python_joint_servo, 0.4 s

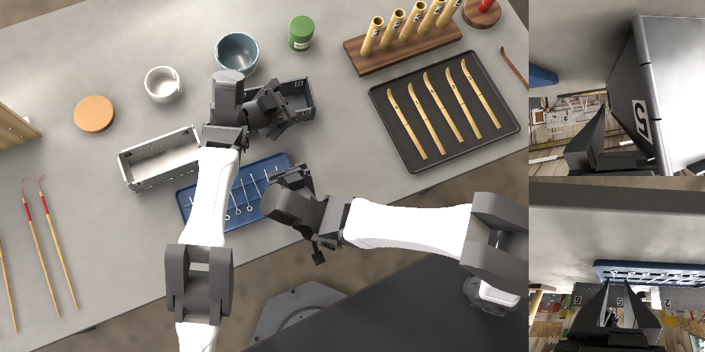R joints 45 21 118 8 123 42, 406 -47 32, 71 -5 -70, 10 99 4, 25. L joints 31 65 46 19 41 -37, 556 -127 58, 4 -91 -42, 100 1 7, 41. Camera 231 86 924, 25 -12 -96, -44 -90 0
right.servo_j([0.787, 0.359, 2.057, 0.132, 2.139, 0.727])
right.gripper.move(0.025)
left.servo_j([0.538, 1.141, 0.802, 0.324, 0.713, -0.642])
left.gripper.move(0.041)

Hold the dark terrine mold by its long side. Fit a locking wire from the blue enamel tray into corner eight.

right.servo_j([0.787, 0.369, 2.057, 0.131, 2.139, 0.711])
left.servo_j([0.539, 1.141, 0.802, 0.322, 0.711, -0.645])
left.gripper.move(0.009)
